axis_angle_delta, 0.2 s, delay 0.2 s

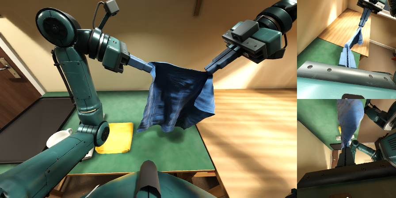R 400 -182 1185, -1 67 -74, -99 -13 -11, 2. L 415 4 1183, 21 -85 -49, -97 -23 -2, 2. Base. Head 0 40. Camera 114 0 1310, 77 0 -64, 0 -100 0

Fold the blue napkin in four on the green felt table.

right position: 0.0 -0.1 0.0; rotation: -0.99 0.11 -0.10 0.4; gripper: 0.2
left position: 0.0 0.1 0.0; rotation: -0.70 -0.19 0.69 0.3; gripper: 0.0
base: 0.0 0.0 0.0
